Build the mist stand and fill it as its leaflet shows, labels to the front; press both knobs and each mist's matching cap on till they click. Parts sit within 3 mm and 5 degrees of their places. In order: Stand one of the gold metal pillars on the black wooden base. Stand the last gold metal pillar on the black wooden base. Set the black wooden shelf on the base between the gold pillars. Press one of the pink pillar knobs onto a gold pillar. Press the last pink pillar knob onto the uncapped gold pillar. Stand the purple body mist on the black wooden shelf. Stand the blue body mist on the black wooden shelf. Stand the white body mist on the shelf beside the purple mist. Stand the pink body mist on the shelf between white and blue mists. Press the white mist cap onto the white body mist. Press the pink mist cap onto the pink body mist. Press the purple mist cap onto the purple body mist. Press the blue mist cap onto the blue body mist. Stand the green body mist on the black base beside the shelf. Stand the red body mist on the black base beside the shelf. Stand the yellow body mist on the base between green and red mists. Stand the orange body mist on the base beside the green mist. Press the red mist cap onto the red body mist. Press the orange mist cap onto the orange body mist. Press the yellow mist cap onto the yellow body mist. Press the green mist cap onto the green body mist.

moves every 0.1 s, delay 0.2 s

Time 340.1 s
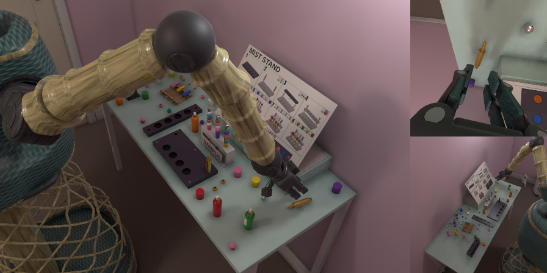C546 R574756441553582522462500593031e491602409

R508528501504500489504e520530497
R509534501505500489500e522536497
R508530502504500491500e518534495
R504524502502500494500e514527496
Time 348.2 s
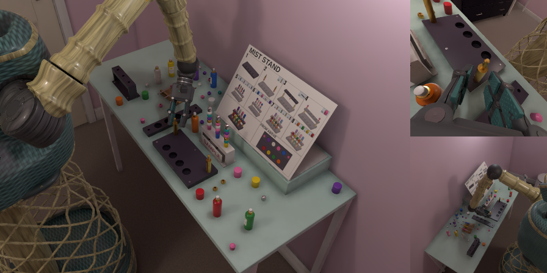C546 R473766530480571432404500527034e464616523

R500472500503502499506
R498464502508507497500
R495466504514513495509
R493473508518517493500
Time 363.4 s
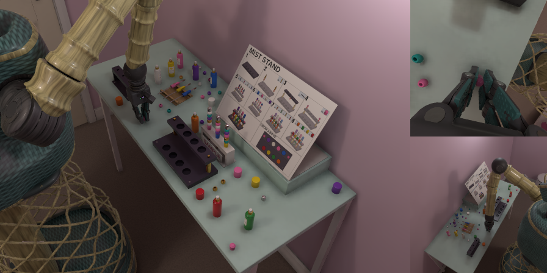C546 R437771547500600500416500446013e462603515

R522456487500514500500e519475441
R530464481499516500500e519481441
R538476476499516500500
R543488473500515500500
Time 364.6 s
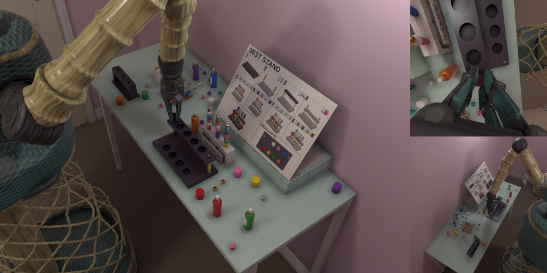C546 R472749524500600500400500493013e481589461

hold
R500501500
R499503501
R499504501
R499505501
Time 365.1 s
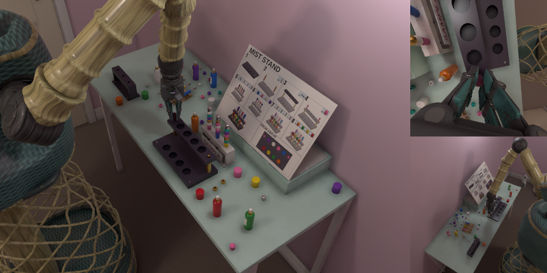C546 R472749524500600500400500493013e481589462

R499505500
R500505500
R500505500
R500506500
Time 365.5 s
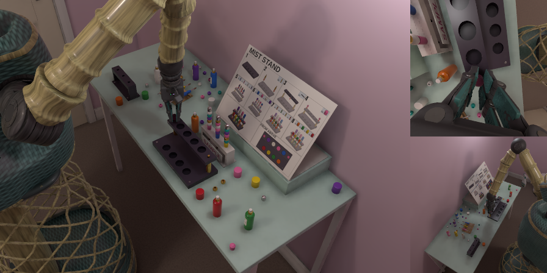C546 R472751524500600500400500493013e481590465

R500506500
R500506500
R500507500
R500500500
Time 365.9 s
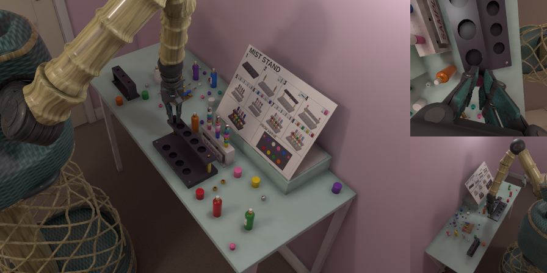C546 R472752524500600500400500493013e481590466

hold
hold
hold
hold
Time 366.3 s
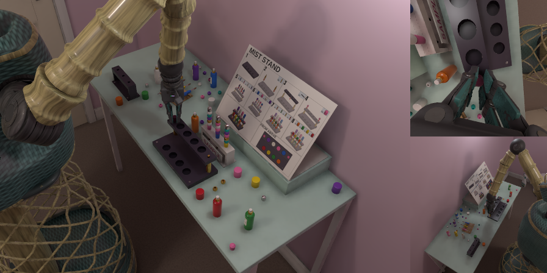C546 R472752524500600500400500493013e481590466

hold
R500500500500500500514
R499500500500500500511
R499500500
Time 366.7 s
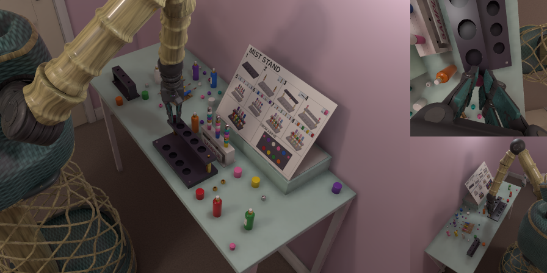C546 R472752524500600500400500493013e481590466

hold
R500498499
R502485495
R505471488
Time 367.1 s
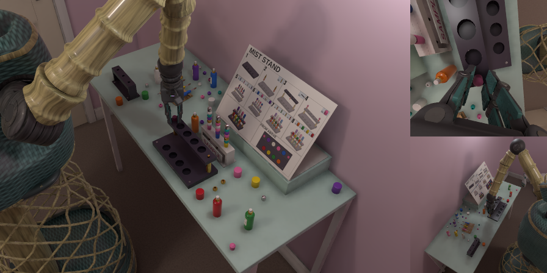C546 R472753524500600500400500493024e480590467

R511471472e500487446
R517480458500501500503e502493439
R521488451
R521492449
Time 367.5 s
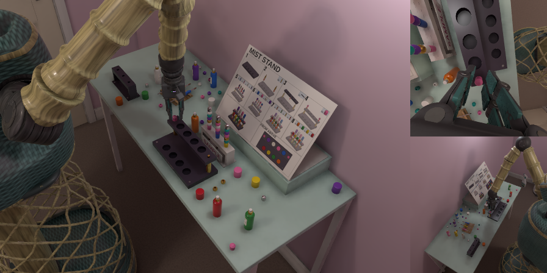C546 R474743518500600500400500493024e480585452

R520494449e498502441
R520496448e496505440
R522498448e493505443
R522498449e490506445
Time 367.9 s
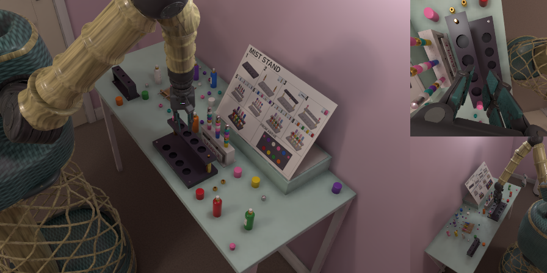C546 R483739496500600501400500493027e479585424

R521498449e487507446
R521498448499500500505e484508448
R521499448e482509450
R522500447e481509453
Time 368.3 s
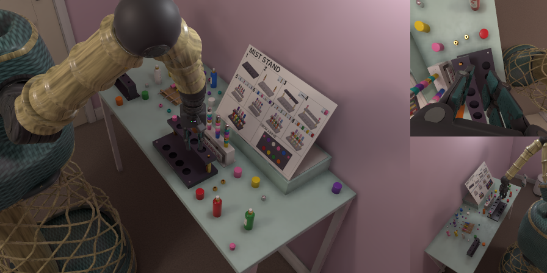C546 R492738473500600501400500493027e475588398

R521501448498500499497e480507461
R520502449e480494483
R521504449e481481505
R521504449e486477516
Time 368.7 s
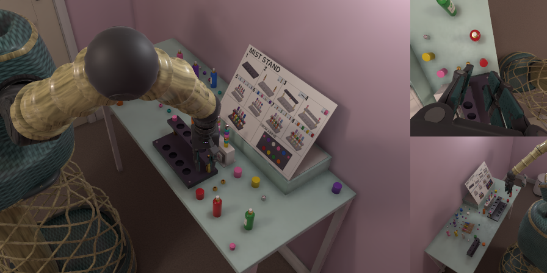C546 R501738451499600501400499493032e466593376

R522506449e492481517
R522509448e498487517
R521514450e505494516
R520517452499500500504e511500515
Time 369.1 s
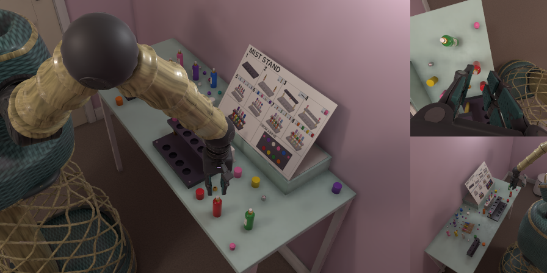C546 R510741429500600501400500493029e460586378

R518525456e520507515
R516532462499500499505e524517505
R512536473e525523499
R506535484e524523502
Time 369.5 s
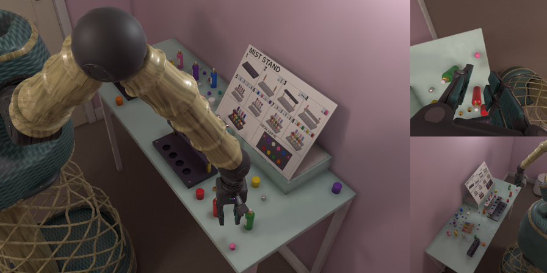C546 R519749408499600501400499493033e464587382

R502522494e516514505
R500506500e506504504
Re502499503
hold
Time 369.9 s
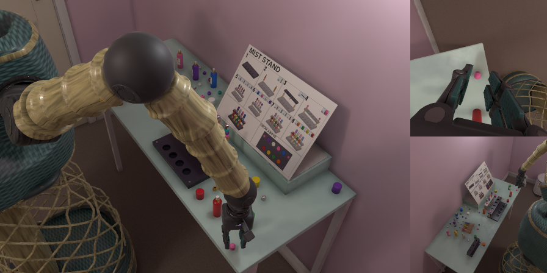C546 R522763399499600500400499493034e473597381

hold
hold
R500517504500500500495
R499532509500500500492
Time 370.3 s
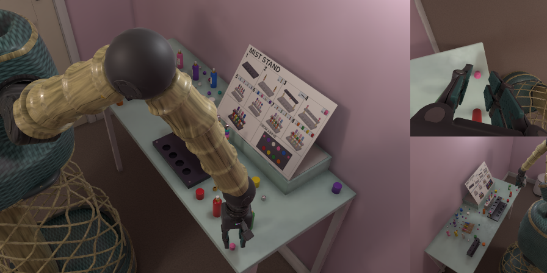C546 R522763400500600500400500493034e474596382

R499534509
R499526505
R498513501
hold
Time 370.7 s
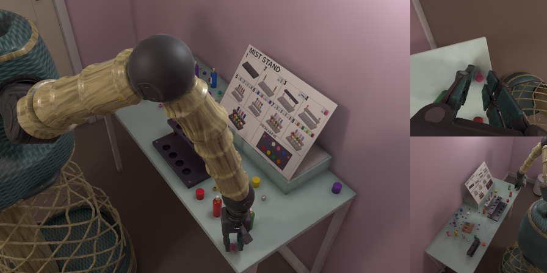C546 R522774402500600499400500493026e483602388

hold
hold
R499499500500500500474
hold
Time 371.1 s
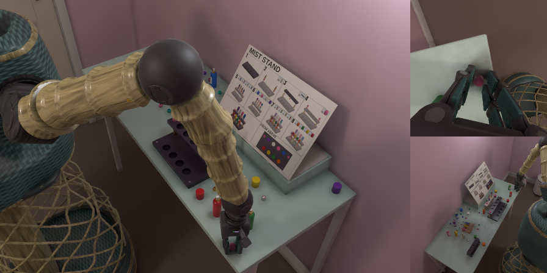C546 R522777402500600500400500493026e485605389

hold
hold
hold
hold
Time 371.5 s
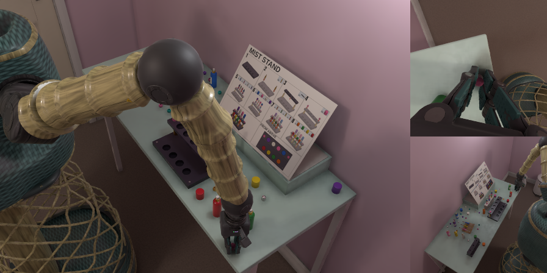C546 R521777402500600500400500493013e485605389

R500482502
R499464504
R496454511
R494454519
